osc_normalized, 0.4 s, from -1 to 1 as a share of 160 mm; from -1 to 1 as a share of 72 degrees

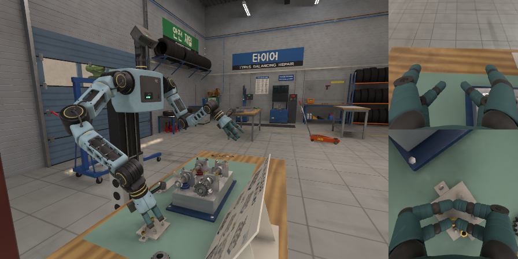R 414 -427 17, 20 28 -94, 82 -57 0, 0, tips 19 -7 108, 19 7 109, -19 10 109, -19 -9 109. L 593 113 245, 70 3 -71, 2 -100 -2, 112, tips 19 66 131, 19 -66 131, -19 -22 132, -19 23 131. Base. Camera 806 -949 463, -40 90 -17, 91 41 -1

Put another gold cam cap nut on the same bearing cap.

[-0.047, 0.110, 0.327, -0.001, -0.001, 0.326, 1.00, 0.000, 0.000, 0.000, 0.000, 0.000, 0.000, 0.000, 0.000, 0.000, 0.000, 0.000, 0.000, 0.000, 0.000, 0.000, 0.000, 0.000, 0.000, -1.00, 0.000, 0.000, 0.000, 0.000, 0.000, 0.000, 0.000, 0.000, 0.000, 0.000, 0.000, 0.000, 0.000, 0.000, 0.000]
